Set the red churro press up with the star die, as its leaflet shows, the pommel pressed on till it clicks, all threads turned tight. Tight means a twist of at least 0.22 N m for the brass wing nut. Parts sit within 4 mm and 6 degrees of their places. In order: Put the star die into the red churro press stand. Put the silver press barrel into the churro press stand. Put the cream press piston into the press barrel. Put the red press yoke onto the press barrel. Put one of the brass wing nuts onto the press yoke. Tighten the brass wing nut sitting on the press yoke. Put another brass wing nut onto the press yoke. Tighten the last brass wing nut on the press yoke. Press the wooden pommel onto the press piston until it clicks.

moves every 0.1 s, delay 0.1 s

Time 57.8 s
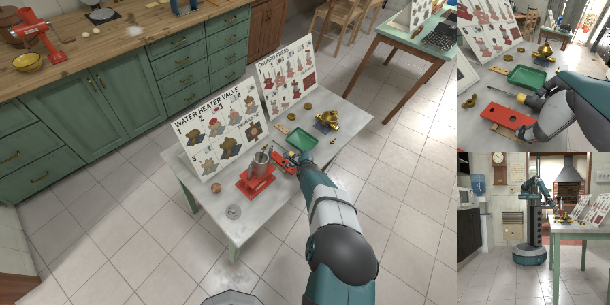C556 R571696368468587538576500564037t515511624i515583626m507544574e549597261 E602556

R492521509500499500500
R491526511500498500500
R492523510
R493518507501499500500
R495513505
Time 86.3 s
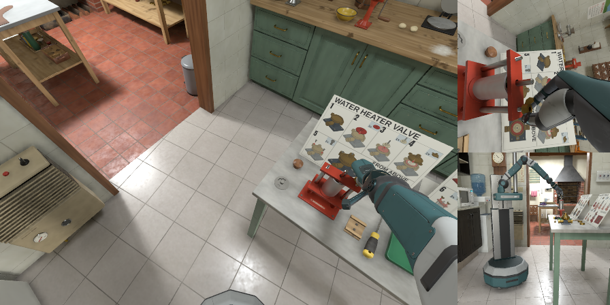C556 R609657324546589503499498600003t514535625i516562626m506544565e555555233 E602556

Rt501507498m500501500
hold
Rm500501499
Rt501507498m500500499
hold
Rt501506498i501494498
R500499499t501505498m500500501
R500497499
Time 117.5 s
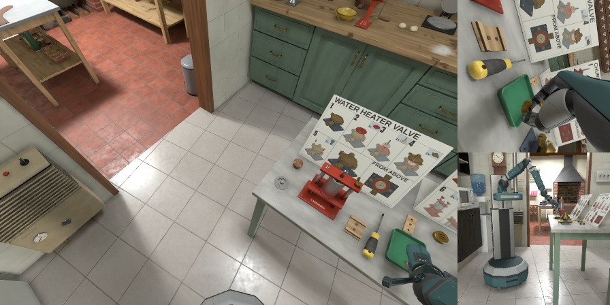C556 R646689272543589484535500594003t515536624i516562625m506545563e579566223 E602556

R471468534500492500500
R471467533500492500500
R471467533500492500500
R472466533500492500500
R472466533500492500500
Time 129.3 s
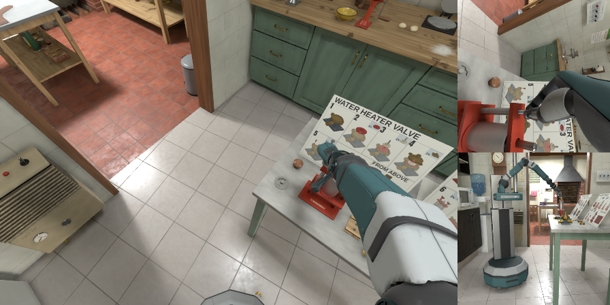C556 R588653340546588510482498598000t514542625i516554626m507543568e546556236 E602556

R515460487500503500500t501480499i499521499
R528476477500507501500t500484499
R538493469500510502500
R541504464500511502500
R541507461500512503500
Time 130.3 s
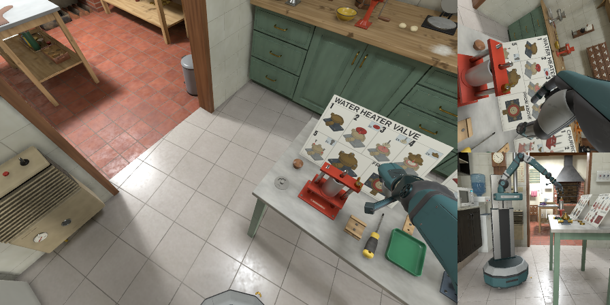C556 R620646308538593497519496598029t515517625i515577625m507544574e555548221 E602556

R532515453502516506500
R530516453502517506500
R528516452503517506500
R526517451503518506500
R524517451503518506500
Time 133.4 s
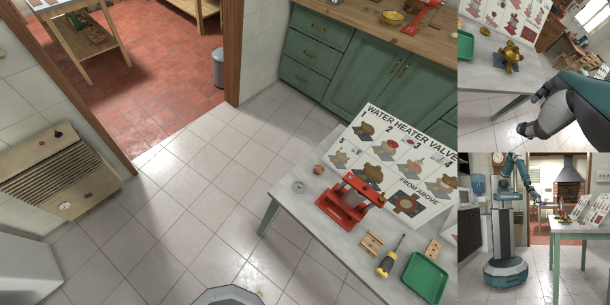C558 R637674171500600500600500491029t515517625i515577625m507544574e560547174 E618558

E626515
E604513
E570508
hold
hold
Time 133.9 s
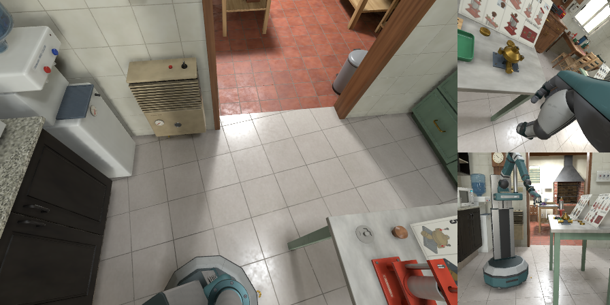C562 R584672110500600500579500439029t515517625i515577625m507544574e521546154 E650562

hold
hold
hold
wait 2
B497500500
B490500500
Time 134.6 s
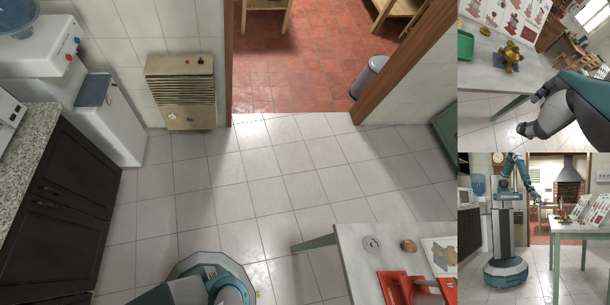C562 R580672108500600500577500436029t515517625i515577625m507544574e519546154 E652562

B480500500
B469500499
B460500498
B453500498
B446500498
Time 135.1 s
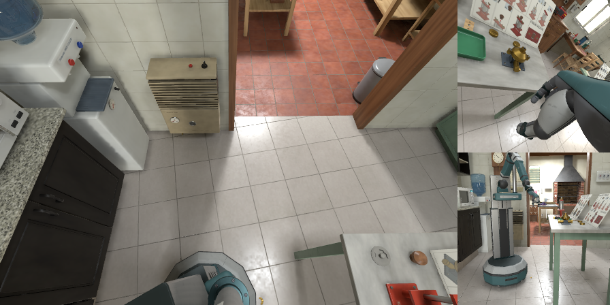C562 R580672108500600500577500436029t515517625i515577625m507544574e517546156 E652562

B440500499
B435500499
B431500500
B430500500
B429500500
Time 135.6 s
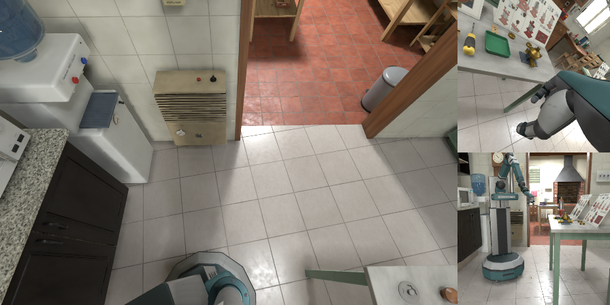C562 R580672108500600500577500436029t515517625i515577625m507544574e517546157 E652562

B430500500
B433500500
B437500500
B442500500
B448500500
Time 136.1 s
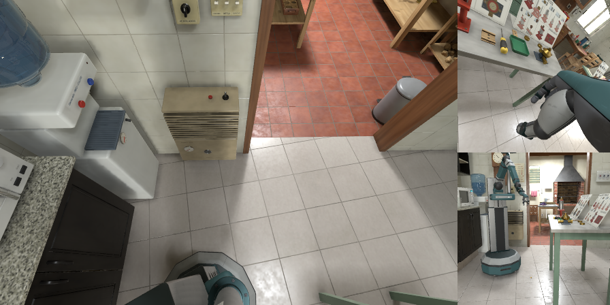C562 R580672108500600500577500436029t515517625i515577625m507544574e517545156 E652562

B455500500
B463500500
B473500500
B483500500
B492500500
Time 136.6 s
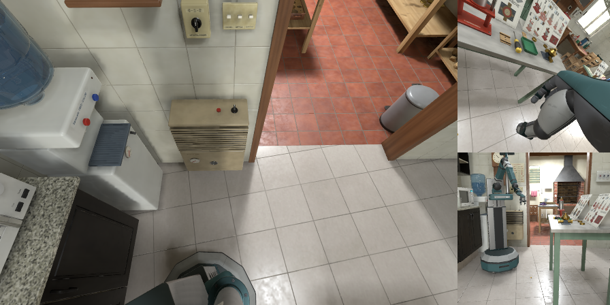C562 R580672108500600500577500436029t515517625i515577625m507544574e519545153 E652562

hold
hold
hold
hold
hold
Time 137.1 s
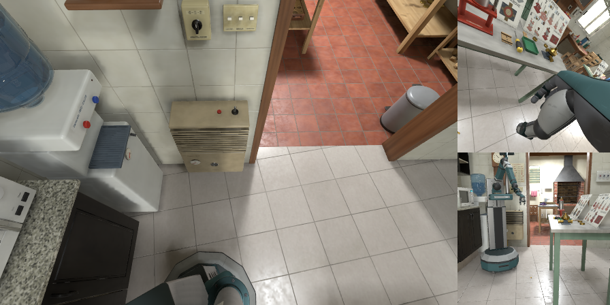C562 R580672108500600500577500436029t515517625i515577625m507544574e519545153 E652562

hold
E499500
E491500
E474500
E450500
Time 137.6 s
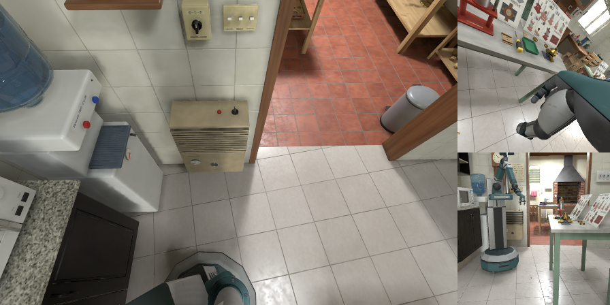C562 R582672109500600500578500438029t515517625i515577625m507544574e520546154 E651562

E424500
E398500
E375500
E355500
E340500
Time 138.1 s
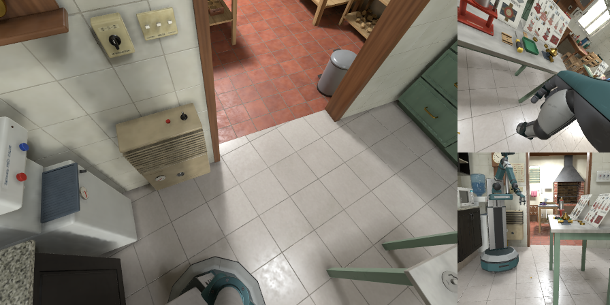C562 R630672158500600500598500481029t515517625i515577625m507544574e554546169 E624562

E328500
E321500
E319500
E321500
E327500
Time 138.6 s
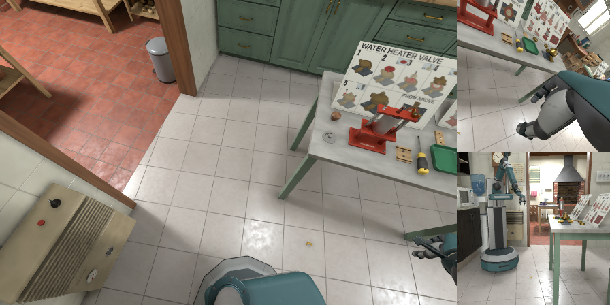C562 R638672287500600500575500567029t515517625i515577625m507544574e584546233 E571562

E339500
E355500
E375500
E398500
E424500
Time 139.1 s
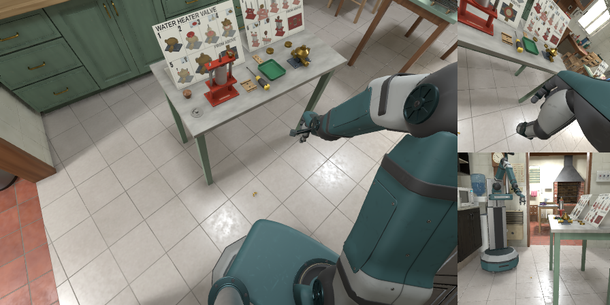C562 R557672366500600500504500600029t515517625i515577625m507544574e558546290 E525562

E452500
hold
hold
hold
hold
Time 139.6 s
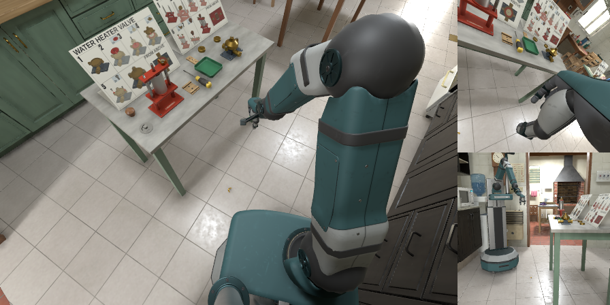C562 R527672374500600500482500598029t515517625i515577625m507544574e544546300 E512562

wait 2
R498500499t500503499
R487501496501496500500t500507499i500490500
R474502492502492499500t500506500
R465503488503488498500i500496500
R461504486504485497500t500503500i500497500
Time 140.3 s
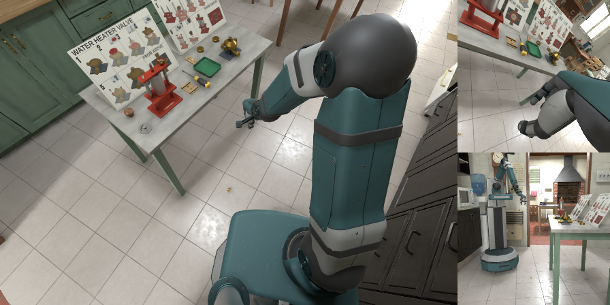C562 R520673372501600502474498597019t515522624i515568625m507544574e541546299 E512562

R461506484505484496500t500504500
R464507483506484497500t500501500i500499500
R465508482506485497500t500505499i500495499m500500499
R466508482506485497500t500501500i500499500m499500500
R467507481507484497500t500505499i500495499m500500499
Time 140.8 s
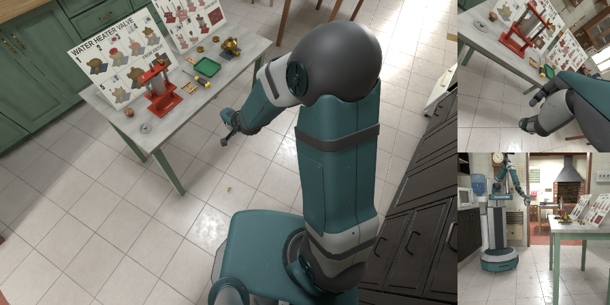C562 R501676364505599513448492585013t515527624i515566625m507543573e532548299 E512562

R468507480507485497500t500501500i500500501m500500501
R469507479506486498500t500505499i500496499m500500499
R469506478506486498500t500500501i500501500m500500501
R471504479505488498500t500498501i500502500
R475503480503490499500
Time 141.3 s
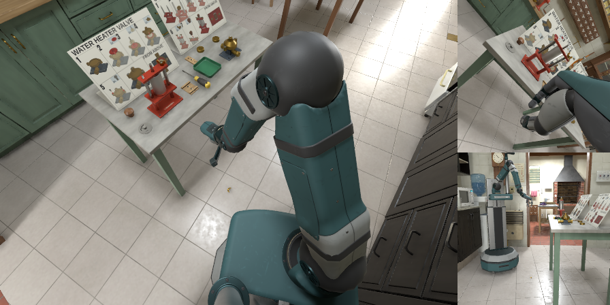C562 R486680354505596527427486567009t515530624i516564625m506543573e523550297 E512562

R479502483502492500500
R483501486501494500500
R490501492
hold
R499500499
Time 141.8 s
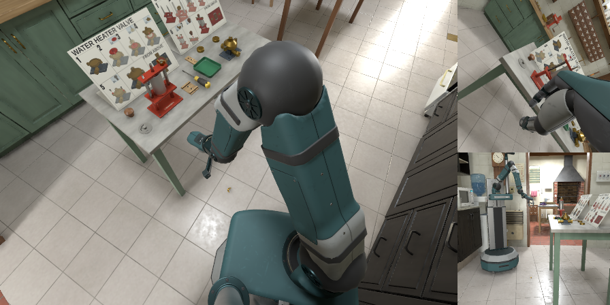C562 R478680348503595530420485558013t515527625i516566625m506543574e519551296 E512562

hold
hold
hold
hold
R500502500
R500506500e500507500
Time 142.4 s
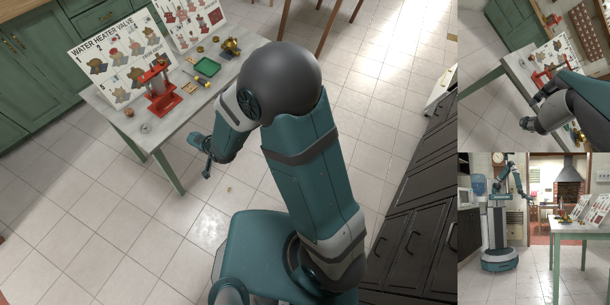C562 R477680348503596529420485558013t515527625i516566625m506543574e519551296 E512562

R500510500e501511499
R500513500e501514499
R500515500e500516500
R500519500e500519501
R500522500e499522501
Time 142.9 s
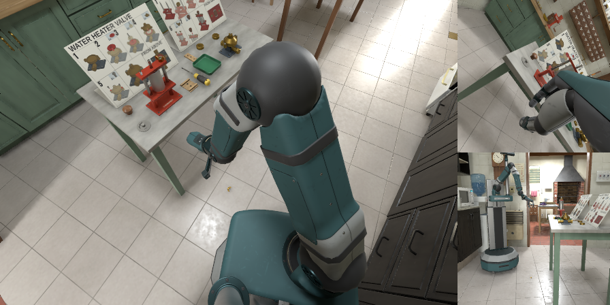C562 R477681348503596529420485558013t515527625i516566625m506543574e519552296 E512562

R501525500e498524503
R501525500e498524503
R500522500e499522501
R500521500e500521500
R500520500e500520500
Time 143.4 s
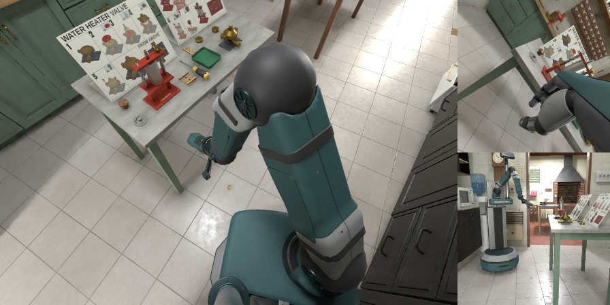C562 R477682348503596529420485558013t515527625i516566625m506543574e518553296 E512562

R500520500e500521500
R500521500e500521500
R500520500e501520499
R500520500e500521499
R500521500e500521500
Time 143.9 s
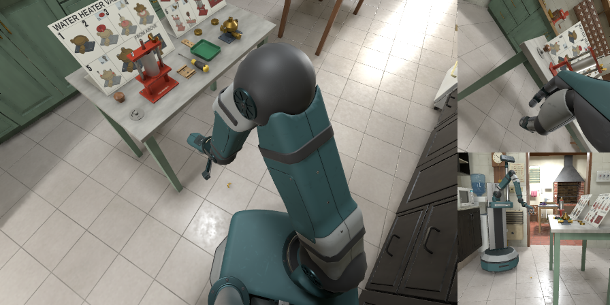C562 R477682348503596529420485558013t515527625i516566625m506543574e518553296 E512562

R500521499e500521500
R500520500e500520500
R501519500e500520500
R501520500e500520500
R500520500e500520500
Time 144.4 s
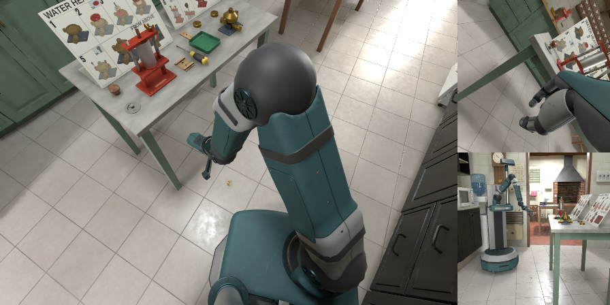C562 R477682348503596529420485558013t515527625i516566625m506543574e518553297 E512562

R500520500e500521500
R500520500e500520500
R500520500e500520500
R500520500e500520500
R500520500e500520500
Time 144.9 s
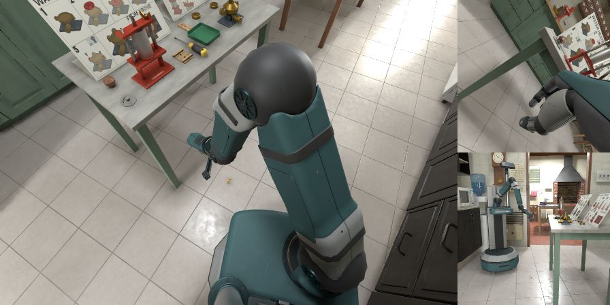C562 R477682348503596529420485558013t515527625i516566625m506543574e518553297 E512562

R500520500e500520500
R500520500e500520500
R500520500e500520499
R500521500e500521500
R500520499e500521500
